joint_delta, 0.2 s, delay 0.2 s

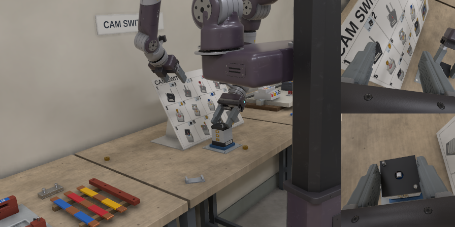R joints -6 52 57 65 73 51 7, 329 5 98, -25 72 -64, 95 32 0, 55. L joints 14 11 62 89 91 45 24, 450 126 271, 40 -63 -67, -85 -53 -1, 66. Torso joints 925. Base. Camera -690 713 466, 87 -43 -25, -46 -89 -8

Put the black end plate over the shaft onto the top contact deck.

R500505499496501500500490 B500500500
